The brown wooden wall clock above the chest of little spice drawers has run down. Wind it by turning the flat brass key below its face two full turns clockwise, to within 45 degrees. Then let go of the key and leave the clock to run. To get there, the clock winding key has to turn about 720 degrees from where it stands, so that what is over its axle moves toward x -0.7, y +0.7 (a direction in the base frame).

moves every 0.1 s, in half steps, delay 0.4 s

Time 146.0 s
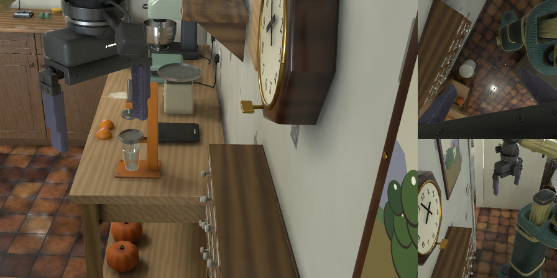C529 R470572384501600500433501426110e408553356

hold
R502500500
R508506499496500497500
R520516501493500495500
R532526501487500490500
R542534500482500485500
R553540500474498482500
R563542499469496477500e504514541
R571542501464490472500e501514549
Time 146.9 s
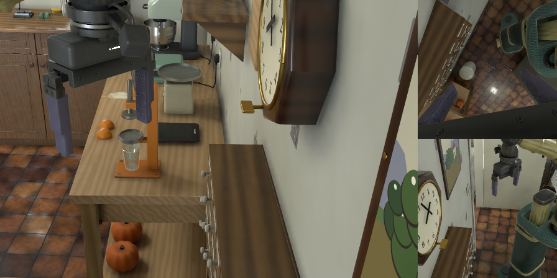C529 R472575384503600497433500426110e408553357

R573538501458486469500e496516550
R574530503452480468500e496518552
R577520510449472466500e492520555
R575510524445466465500e483522558
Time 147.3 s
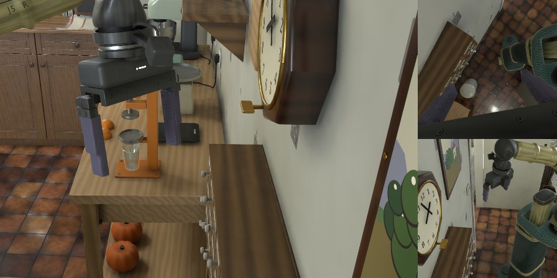C529 R485584384518596477434495425110e409556365

R569500539440460467500e477524561
R560490558438454468500e470526562
R549484576438448470500e465528559
R536482593435444474500e459528556
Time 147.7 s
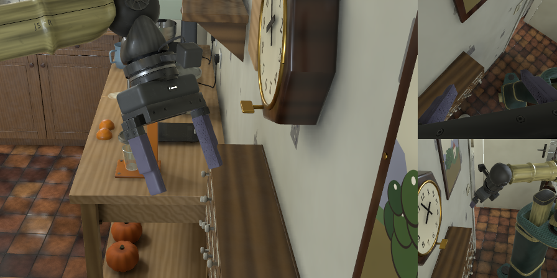C529 R501589386545575452445481419110e408560377

R523484605437444478500e455528554
R507490614438446482500e454528550
R494500618439448487500e453528545
R485510615443452491500e452526539
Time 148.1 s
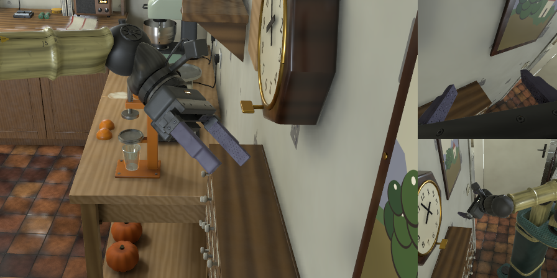C529 R513588399576537447467453418110e401566390

R476516604446456494500e452524533
R472520591452462497500e455522528
R470522578460468500500e460520522
R472524563466474499500
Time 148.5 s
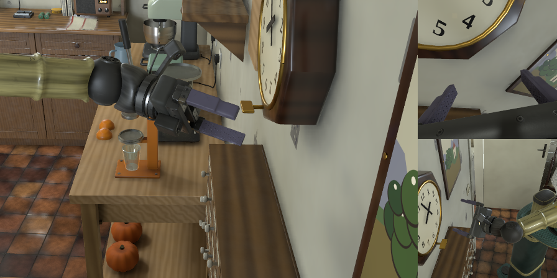C529 R514587424596508472488422439110e391572400

R477522547474480500500
R483514530482486501500
R492506515490492500500
R497502506
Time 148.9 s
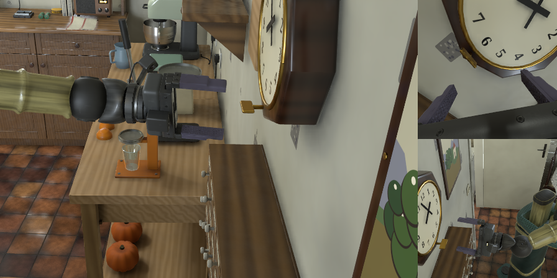C529 R508591443600500497499405468110e383577405

hold
hold
hold
R522496499490502498460
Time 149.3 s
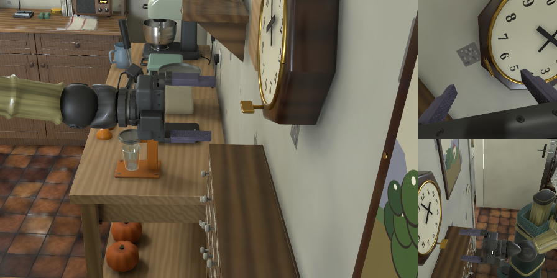C529 R505594449600500506501402479110e381577406

R546494503482502499460
R560496505478500501460
R558494505478500499460
R544494503482500499464
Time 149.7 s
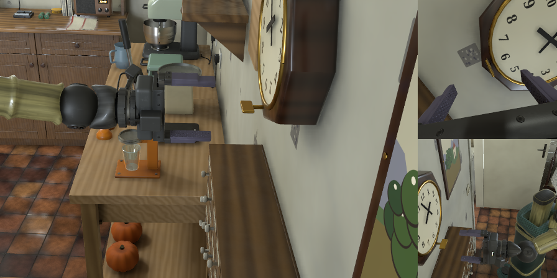C529 R506594449600500505501402482102e382578406

R532496503488500498477
R522498503
R516500502
hold
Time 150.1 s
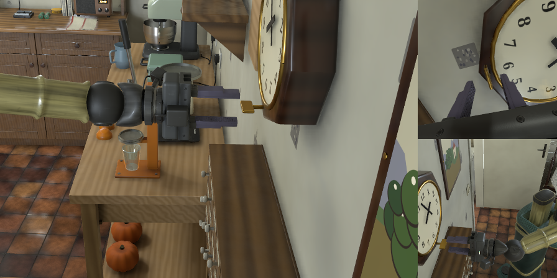C529 R518593450600500504500400497031e393580408

hold
R498498498500500500478
hold
hold
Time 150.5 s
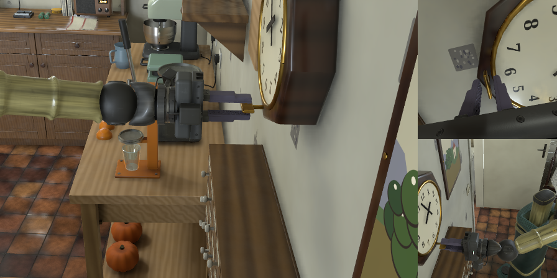C529 R522593451600500504500400500022e396582408

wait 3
R500500500546500503500
R500500500592500504500
R500500500613500505500
R500500500615502505500
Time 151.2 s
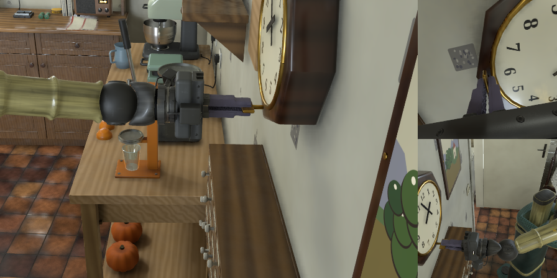C529 R521592451600500505500400500006e396582408

R500498498615502505500
R500498498613502503500
R500498498613502503500
R500498498615502503500
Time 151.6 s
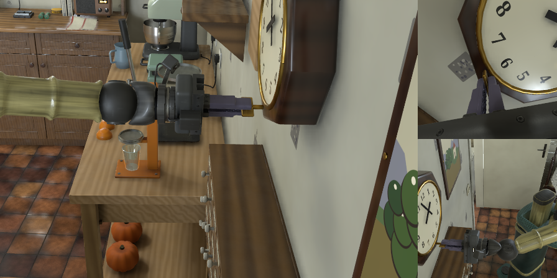C529 R521592451600500505503420440006e394584410

R500498498615504503500
R500496498613504503500
R500496498613504503500
R500496498615504503500
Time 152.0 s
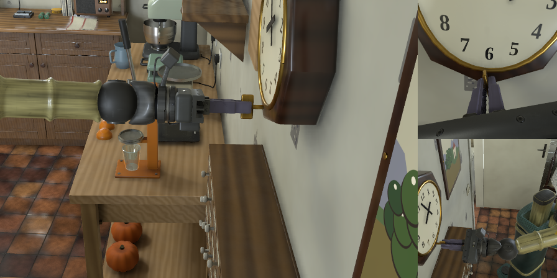C529 R521593451600501506506491401006e392588414

R500496498613506503500
R500496498613506503500
R500496498615504505500
R500494498613502505500
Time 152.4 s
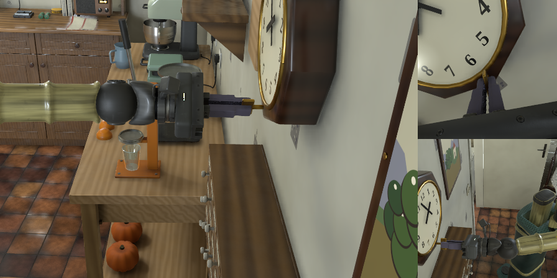C529 R521593451600501507504569427006e390594418

R500494498613502505500
R500494498613502505500
R500494498613502505500
R500494498615502503500
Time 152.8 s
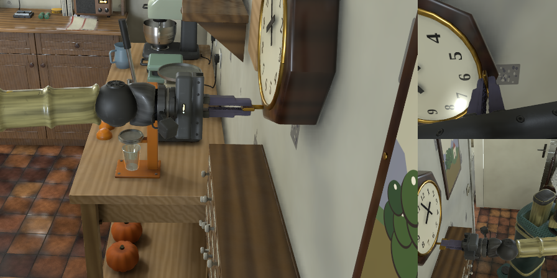C529 R521593451600500506500600502006e389599421

R500492498613502503500
R500492498613502503500
R500492498611502503500
R500492498611502503500
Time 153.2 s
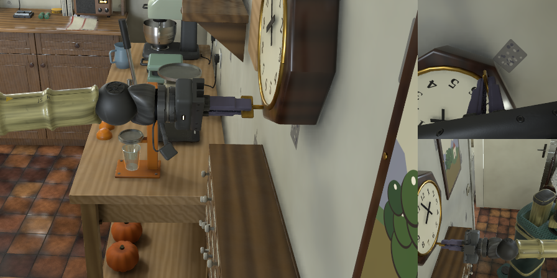C529 R521593451600501506495565576006e389602423

R500492498613502503500
R500492498615504501500
R498492498613504501500
R498490498611504501500
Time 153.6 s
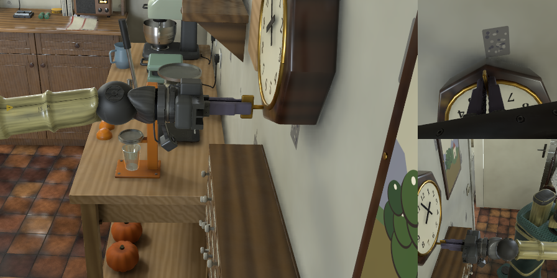C529 R521593451600501506494488599006e389606424

R498490498613502503500
R498490498605502502500
R498490498567502500500
hold
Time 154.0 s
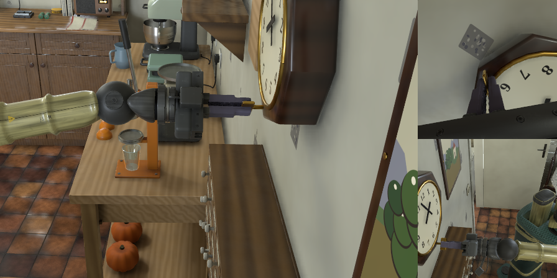C529 R521593451600501506497418557006e389612427

R498490498504502499500
R498490498500502498500
hold
R498490498498502498519
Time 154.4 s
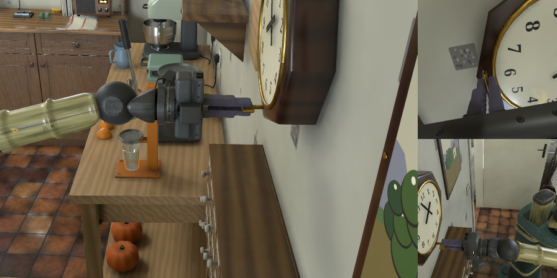C529 R522593451600501505501400500006e390616428

hold
hold
hold
R502504500492502501537
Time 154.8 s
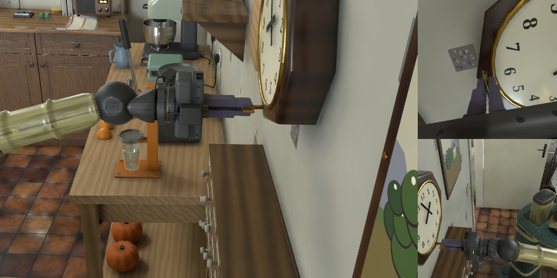C529 R522594451600501505501400499006e390616428

R502502498454502499500
R500500498411500497500
R500500500389500495500
R500500500387500495500
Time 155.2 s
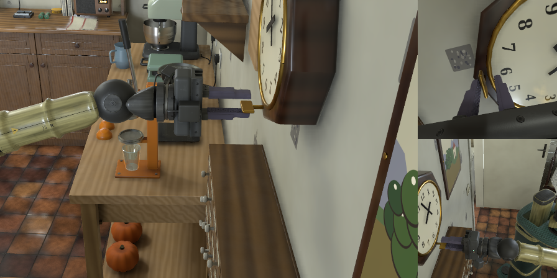C529 R521592451600500505500400500035e391616428

R500502500389500495500
R500500500389500497500
R500500498387502497500
R500500498387500495500
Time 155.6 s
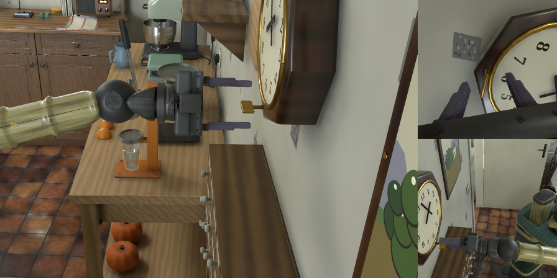C529 R521592450600500504497420560062e389611426

R500502500389500495500
R500500500389500495500
R500498500389500495500
R500500500389502495500
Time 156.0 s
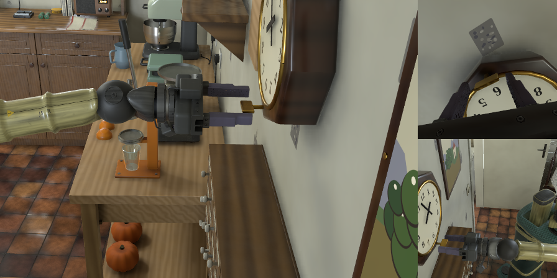C529 R521592450600500505495492600062e389606424

R500500500389502495500
R502500500389500497500
R502498498389500497500
R501500496389500495500
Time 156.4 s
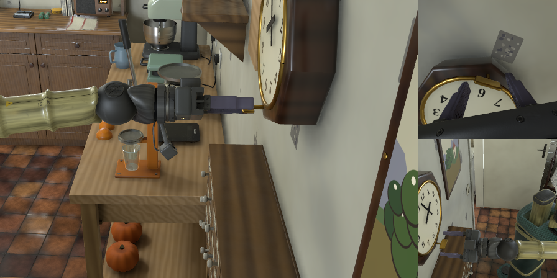C529 R521592451600500505496569573062e389602423

R500500500387500495500
R500502502387500495500
R500500498389500495500
R500500498389500495500e504480486
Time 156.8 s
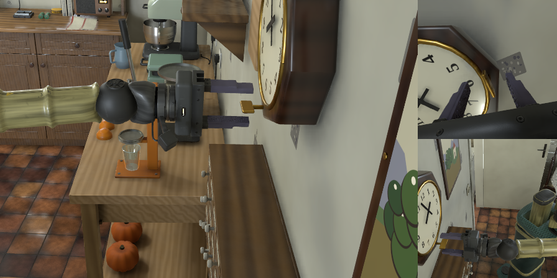C529 R522592450600500505500600499062e389597420

R500498498387500495500
R500500502387500497500
R500500500387500497500
R500500498389498495500
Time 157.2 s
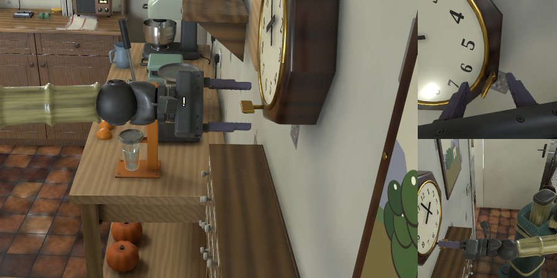C529 R521592450600500505503566425062e390593417

R500500500387498495500
R500502502387500495500
R500500500389500495500
R502500498389500495483
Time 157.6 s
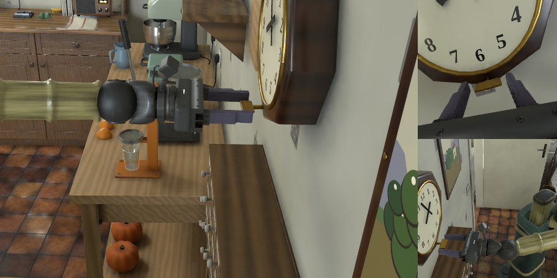C529 R521592450600500504504488401062e393587413

R500500498387500497500
R500500500395500496500
R500498500434498498500
hold
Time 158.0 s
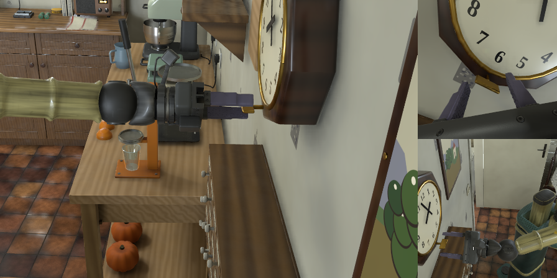C529 R521592451600500504502418443062e395583409

R500500500498500500500
R500500500500500500460
R500500500500500500460
R500500500500500500463
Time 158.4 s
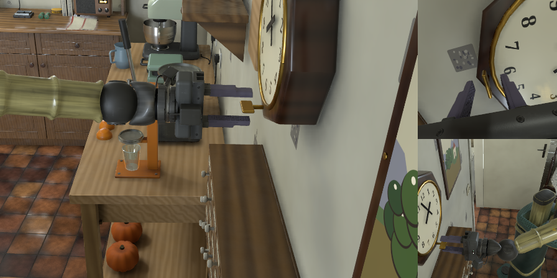C529 R521592450600500505500400500045e396581407

hold
hold
hold
R500500500508500501500
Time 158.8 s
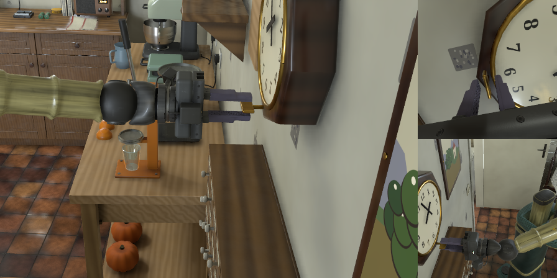C529 R521592450600500505500400500006e396581408

R500500500546500503500
R500500500590500504500
R500500500609502504500
R500500500613502505500e487518518
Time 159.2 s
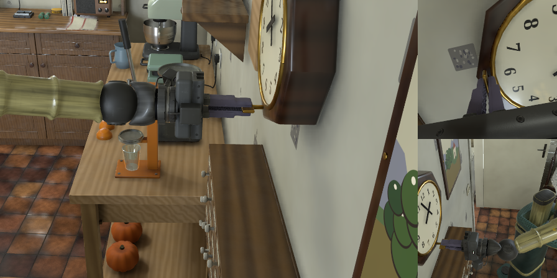C529 R521592450600500505500400499006e396581408

R500498500615502505500
R500498500615502503500
R500498500613502503500
R500498498613502503500
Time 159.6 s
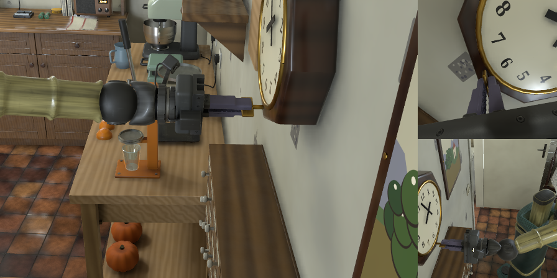C529 R521592450600500505503420440006e394584410

R500496498613504503500
R500496498615504503500
R500496498613504503500
R500496498613504503500
